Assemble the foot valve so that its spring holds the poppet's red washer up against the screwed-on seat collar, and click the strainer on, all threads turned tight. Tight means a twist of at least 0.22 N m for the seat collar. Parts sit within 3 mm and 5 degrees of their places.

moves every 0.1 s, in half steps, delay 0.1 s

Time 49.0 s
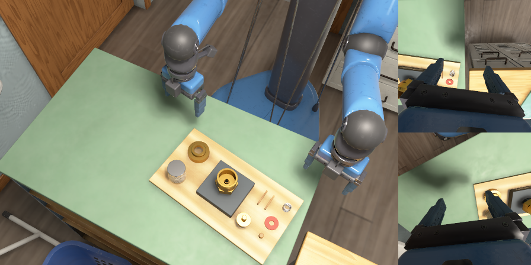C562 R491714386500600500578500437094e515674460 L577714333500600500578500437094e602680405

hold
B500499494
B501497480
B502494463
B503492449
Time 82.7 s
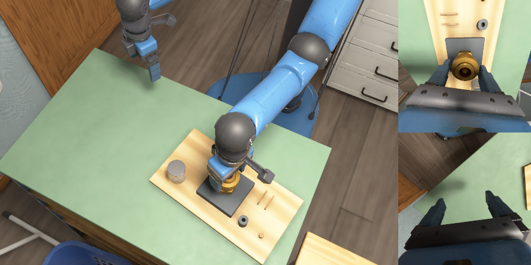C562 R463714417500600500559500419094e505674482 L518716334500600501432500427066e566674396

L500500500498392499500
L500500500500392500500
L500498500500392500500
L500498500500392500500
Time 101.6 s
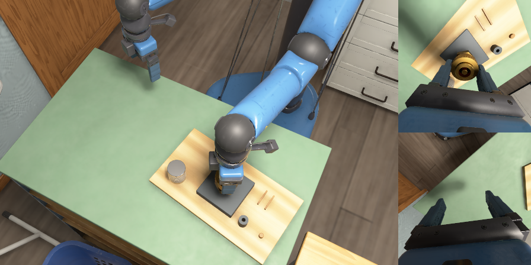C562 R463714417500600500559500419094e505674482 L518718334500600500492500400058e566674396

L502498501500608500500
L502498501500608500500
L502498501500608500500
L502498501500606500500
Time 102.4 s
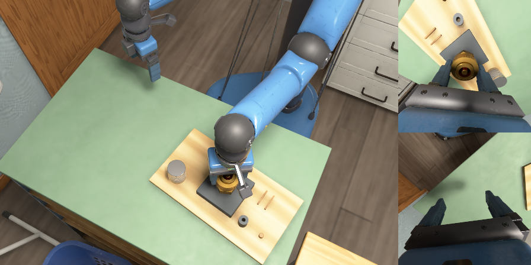C562 R463714417500600500559500419094e505674482 L518718334500600500400500494058e566674396

hold
hold
L500500500
hold
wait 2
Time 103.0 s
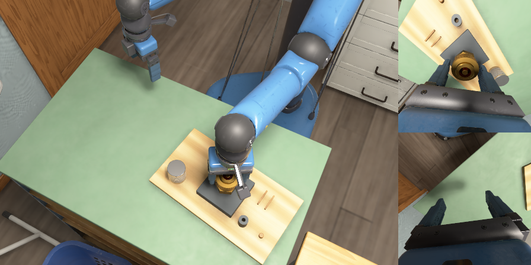C562 R463714417500600500559500419094e505674482 L518718334500600500400500496066e566674396

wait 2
L500500500500474500500
L500500500500446500500
L500498500500420500500
L500498500500400500500
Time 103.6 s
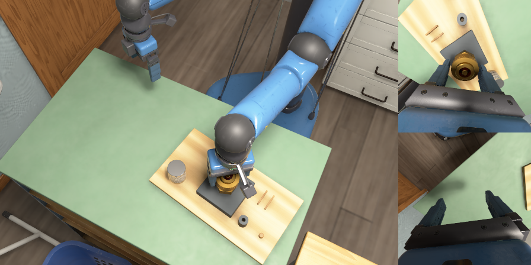C562 R463714417500600500559500419094e505674482 L518718334500600500403500476066e566674396

L500500500500394500500
L500500500500392500500
L501500502500392500500
L501498502500392500500
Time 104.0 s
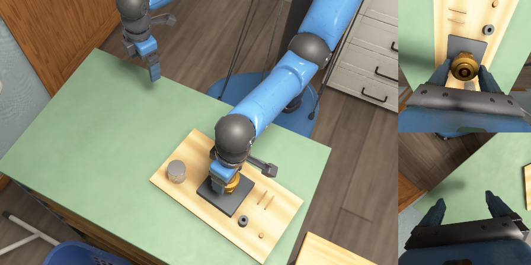C562 R463714417500600500559500419094e505674482 L518718334500600500449500414066e566674396

L500498500500392500500
L500500500501392498500
L500500500501392498500
L500498500500392500500
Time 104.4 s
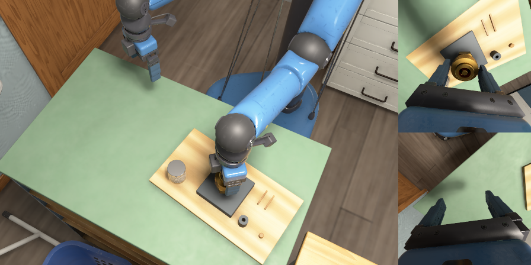C562 R463714417500600500559500419094e505674482 L518718334500600500530500404066e566674396

L500498500500392500500
L500500500500392500500
L500500500498392499500
L501500502500392500500
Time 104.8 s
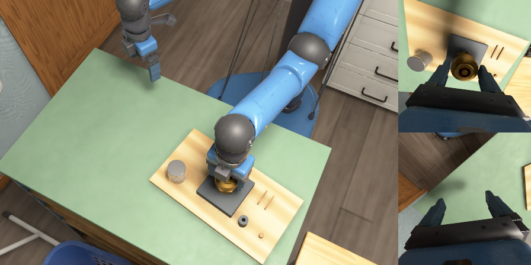C562 R463714417500600500559500419094e505674482 L518717334500600500591500457066e566674396

L501500502500392500500
L500500500500390500500
L500498500500390500500
L500498500500392500500
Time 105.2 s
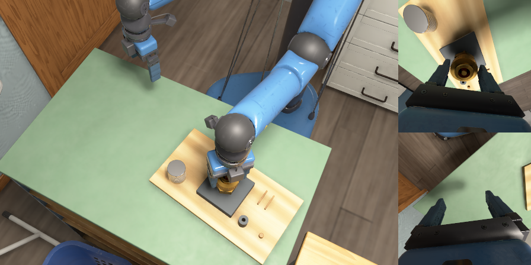C562 R463714417500600500559500419094e505674482 L518718334500600500592500539066e566674396

L500500500500392500500
L500500500498392499500
L500498500498392499500
L500498500500396500500
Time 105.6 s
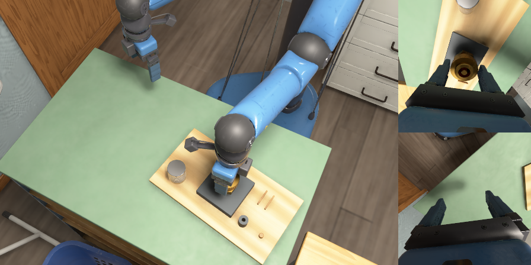C562 R463714417500600500559500419094e505674482 L518718334500600500533500594066e566674396

L500500500500412500500
L500500500500434500500
L502500501500466500500
L502500501500490500500
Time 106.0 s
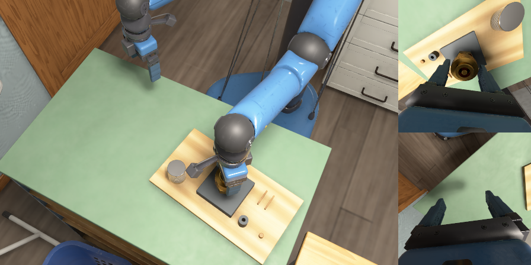C562 R463714417500600500559500419094e505674482 L518718334500600500468500595066e566674396

hold
L499498502500500500485
hold
hold
L500500500
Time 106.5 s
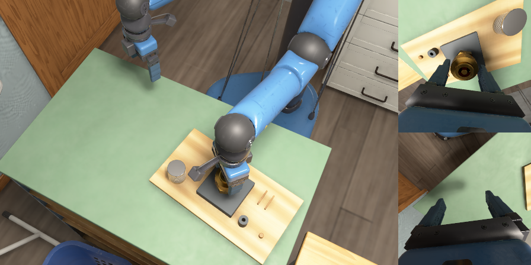C562 R463714417500600500559500419094e505674482 L518717334500600500463500593066e566674396

hold
hold
L499500502500504500500
L499500502500522500500
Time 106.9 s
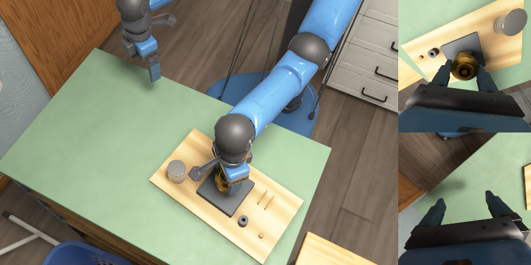C562 R463714416500600500559500419094e505674482 L518718334500600500464500593059e566674396

L499500502500544500490
L499500502500570500500
L499500502500592500500
L499500502500600500500
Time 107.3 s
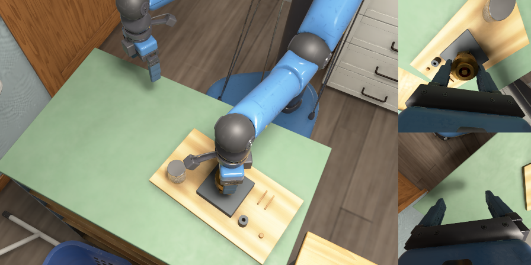C562 R463714416500600500559500419094e505674482 L518718334500600500504500600059e566674396

L499500502500602500500
L499500502502602501500
L499500502502602501500
L499500502502602501500
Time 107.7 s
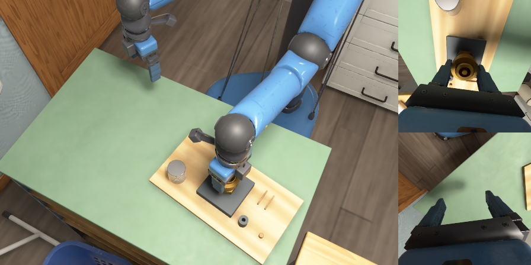C562 R463714416500600500559500419094e505674482 L518718334500600500573500568059e566674396

L499500502500602500500
L501500502500602500500
L501500502500602500500
L501500504502602501500
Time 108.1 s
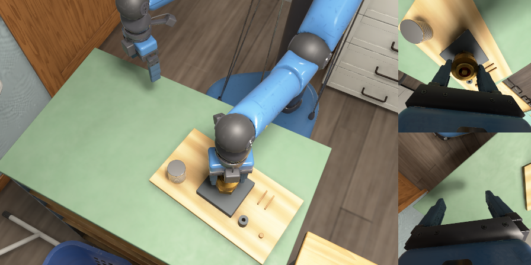C562 R463714416500600500559500419094e505674482 L518718334500600500600500497059e566674397

L501500502501602498500
L501500502501602498500
L501500502500602500500
L501500502501602498500
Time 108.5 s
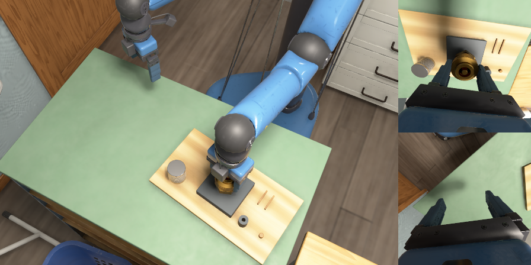C562 R463714417500600500559500419094e505674482 L518718334500600500561500421059e566674396

L501500502501602498500
L501500502500602500500
L501500502500600500500
L501500502500602500500
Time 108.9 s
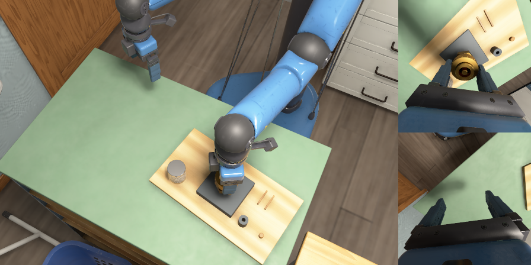C562 R463714416500600500559500419094e505674482 L518718334500600500497500400059e566674396

L502500501500602500500
L502500501500602500500
L502500501500600500500
L502500501500586500500
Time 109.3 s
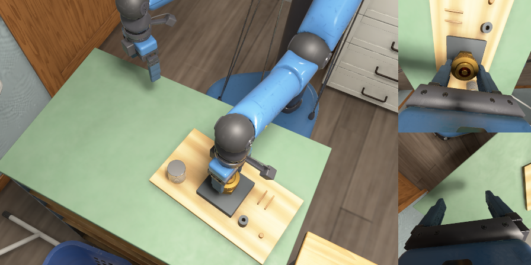C562 R463714417500600500559500419094e505674482 L518718334500600500428500431059e566674396

L502500501500572500500
L502500501500560500500
L502500501500550500500
L502500501500542500500
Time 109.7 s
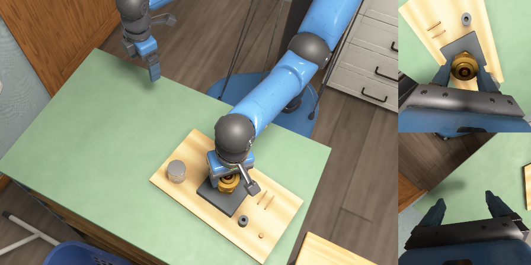C562 R463714417500600500559500419094e505674482 L518718334500600500403500476059e566674397

L502500501500534500500
L502500501500524500500
hold
hold
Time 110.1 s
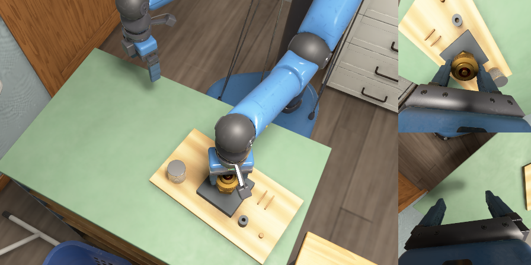C562 R463714417500600500559500419094e505674482 L518718334500600500400500494059e566674397

L501500502501504498510
L501500502501504498508
hold
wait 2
L500498500500502500500
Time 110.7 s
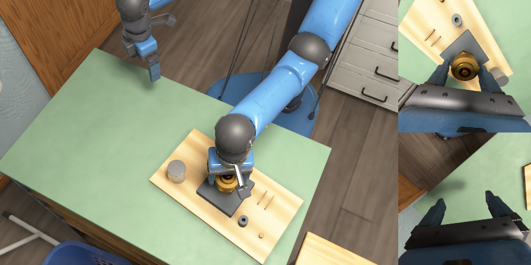C562 R463714416500600500559500419094e505674482 L518718334500600500400500495067e566674397

L498494499500500500494
L498480499
L496464501
L482460505500492500500
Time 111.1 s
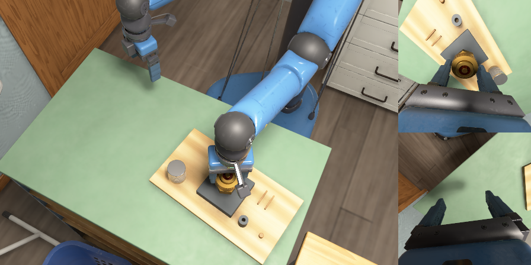C562 R463714417500600500559500419094e505674482 L518715334500600500400500495061e565674396

L464466511500482500500
L443480517500474500500
L428498521500466500500
L426516521500466500500
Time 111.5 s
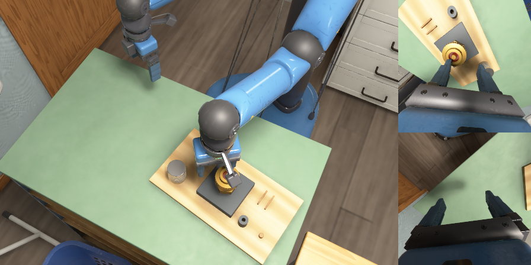C562 R463714417500600500559500419094e505674482 L508709337500600500402500480061e561671395

L432532521500468500500
L433542519500468500500
L437542518499468502500
L450532515499476502500
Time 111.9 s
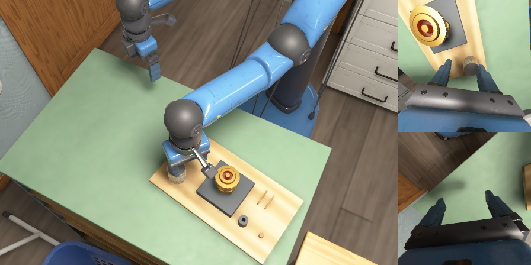C562 R463714417500600500559500419094e505674482 L492717342501600500410501456061e552667395

L468520510499486502500
L484510506499492502500
L493504502
hold
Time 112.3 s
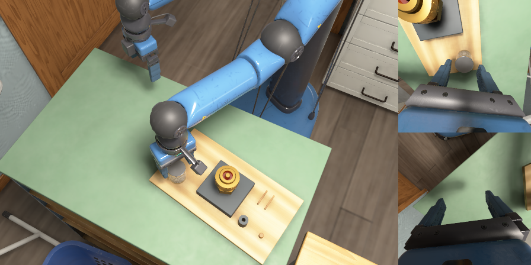C562 R463714417500600500559500419094e505674482 L486721344500600500416500446061e548664395

L500500500500500500500
hold
hold
hold
L504516501
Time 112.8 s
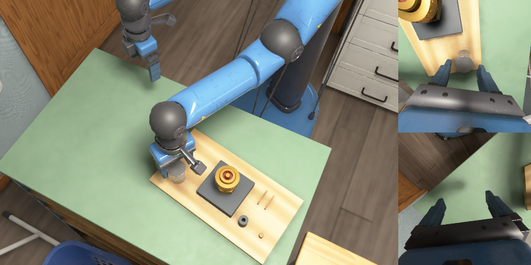C562 R463714417500600500559500419094e505674482 L486721343500600500416500446061e547663395

L503532503
L503540503
L500542500
L500540500
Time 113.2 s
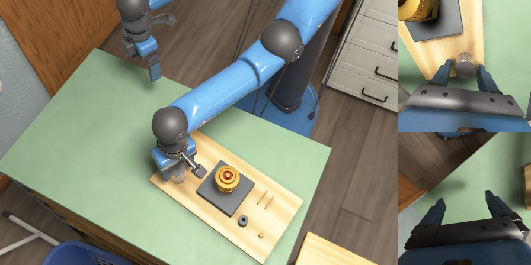C562 R463714417500600500559500419094e505674482 L486729344500600500416500446061e548664395

L500532500
L500518500
hold
hold
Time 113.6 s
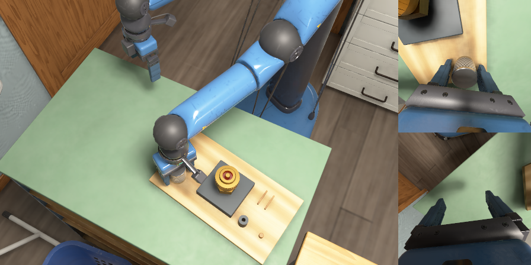C562 R463714417500600500559500419094e505674482 L486735344500600500416500446061e547663394

L502498501500500500479
hold
L500500500
hold
hold
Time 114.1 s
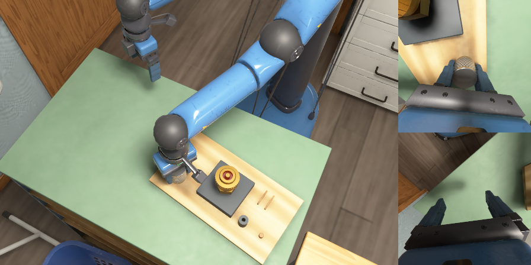C562 R463714417500600500559500419094e505674482 L486734344500600500416500446047e547663394

hold
hold
L500500500500500500490
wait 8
L500502500
hold
hold
L502484501
L507462498
L527442491
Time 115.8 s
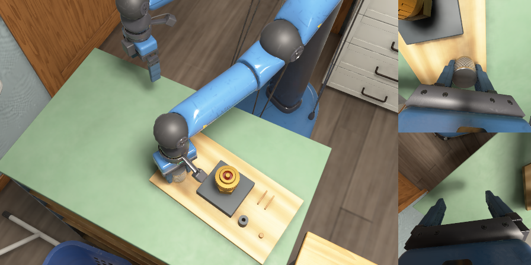C562 R463714417500600500559500419094e505674482 L487732344500600500416500446046e547663394

L549428487500500500500
L561424484
L566426481
L566434481
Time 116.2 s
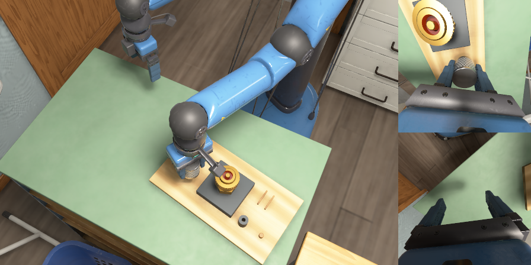C562 R463714417500600500559500419094e505674482 L497716340499600500416499446046e554668396

L563446482
L563468482
L561490482
L550502485
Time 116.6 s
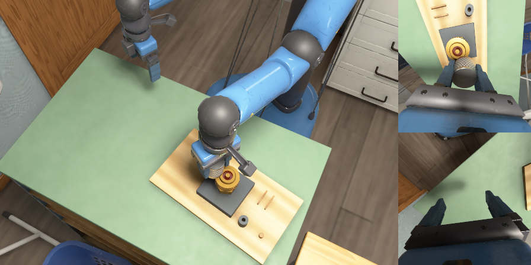C562 R463714417500600500559500419094e505674482 L511707336500600500416500446046e560671395

L534502489
L518502495
L509500498
hold
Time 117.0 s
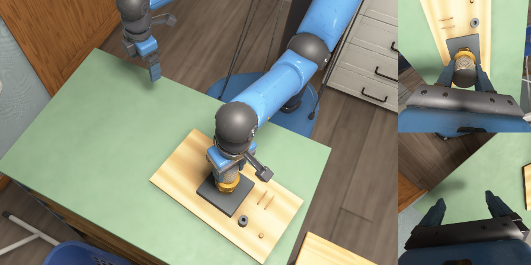C562 R463714416500600500559500419094e505674482 L518708334500600500416500447046e564672395

hold
hold
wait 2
L500510500
L500520500
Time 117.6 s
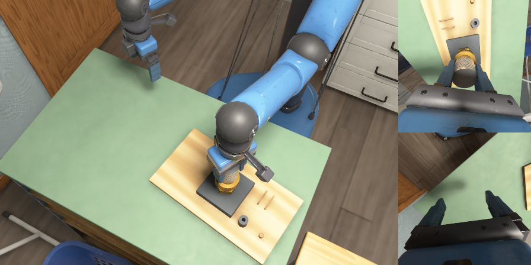C562 R463714417500600500559500419094e505674482 L518707334500600500416500446046e564673395

L500522500
L500522500
L500522500
L500530500
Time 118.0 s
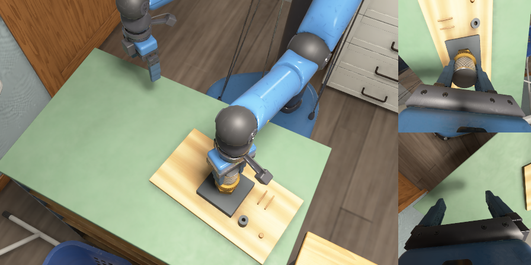C562 R463713417500600500559500419094e505674482 L518711334500600500416500446046e565673395

L500530500
hold
hold
hold
L501520502
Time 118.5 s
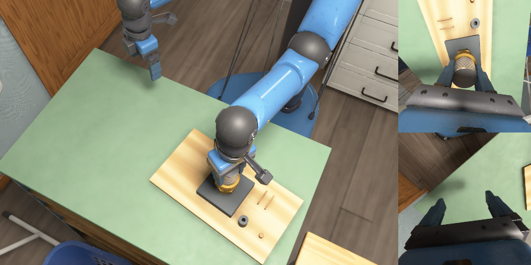C562 R463713417500600500559500419094e505674482 L518711334500600500416500446046e565673395

L501512502
L499504502
L499496502
L499494502
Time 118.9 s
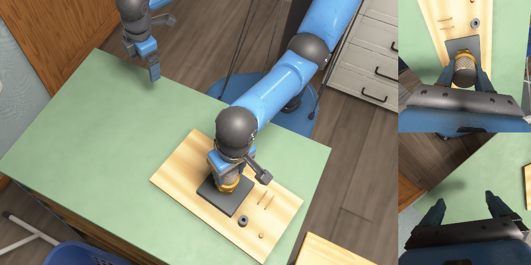C562 R463714416500600500559500419094e505674482 L518711334500600500416500446046e565673395

hold
hold
L499494502500500500514
hold
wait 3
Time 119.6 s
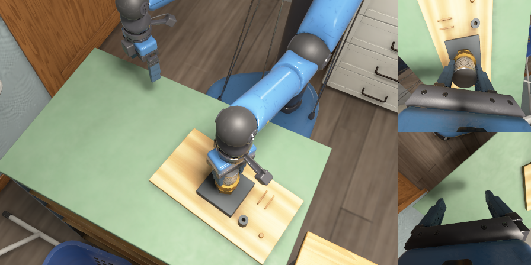C562 R463714416500600500559500419094e505674482 L518711334500600500416500446051e565673395

hold
L502492501498500501534
L501476498493500504500
L503458503487500509500
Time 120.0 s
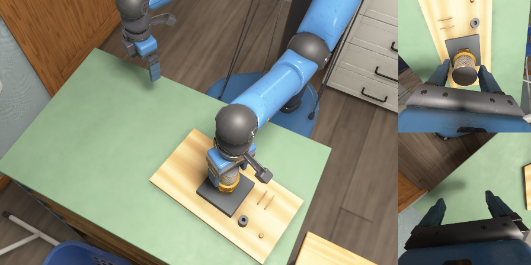C562 R463714417500600500559500419094e505674482 L518709334499600499416499446075e565673396

L509446513481500516500
L520448526479500517500
L532460542477500516500
L540470551477500516500
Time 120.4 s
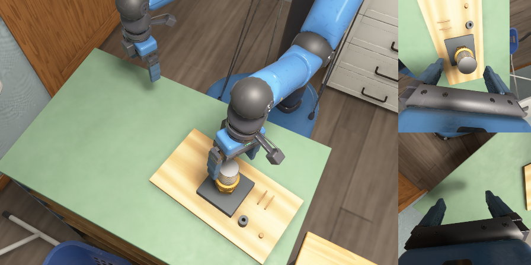C562 R463714416500600500559500419094e505674482 L520699337489598486416483448094e570677402

L540476551479500517500
L534482543484500514500
L524488532489500509500
L514492518493500504500
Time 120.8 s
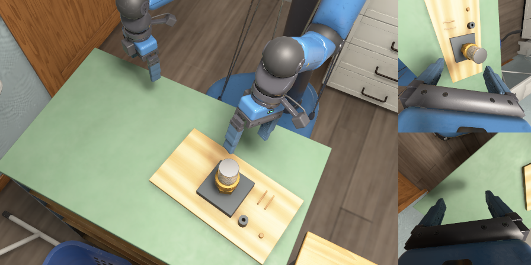C562 R463714417500600500559500419094e505674482 L528693347477593470420465452094e581684417

L504498507498500501500
hold
hold
hold
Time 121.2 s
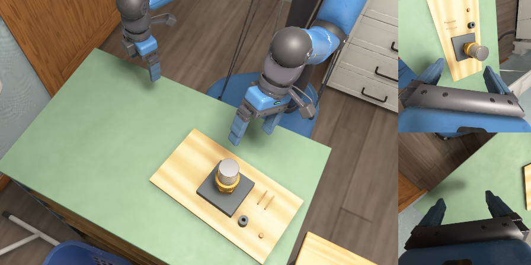C562 R463714417500600500559500419094e505674482 L530692350475591467421462453094e584685420

hold
hold
hold
hold
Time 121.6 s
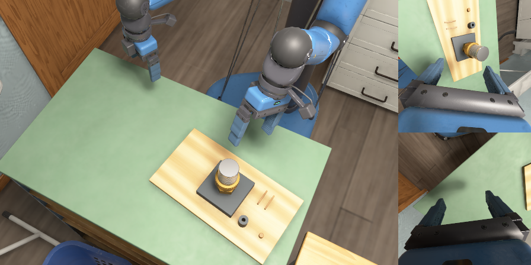C562 R463714417500600500559500419094e505674482 L530692350475591468421462453094e584685420

hold
hold
hold
hold
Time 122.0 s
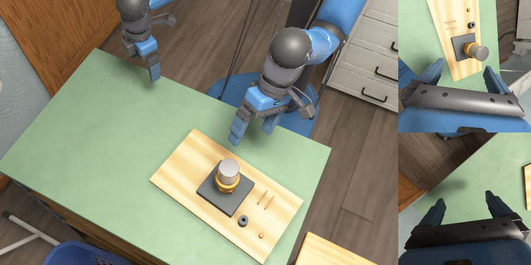C562 R463714417500600500559500419094e505674482 L530692349475591468421462453094e584685420

hold
hold
hold
hold
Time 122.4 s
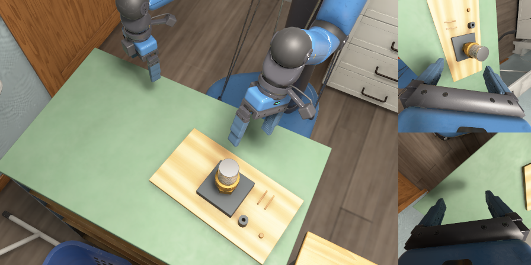C562 R463714417500600500559500419094e505674482 L530692349475591468421462453094e584685420

done
